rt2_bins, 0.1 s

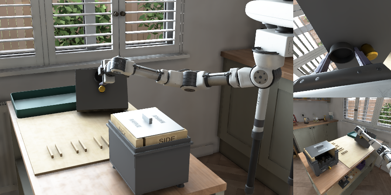R 829 -520 202, 15 -88 -45, 8 47 -88, 72. Base. Camera 1215 1216 711, -32 -89 -33, -94 34 1

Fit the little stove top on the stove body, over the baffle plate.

0 129 128 130 128 128 128 112 128 128 128
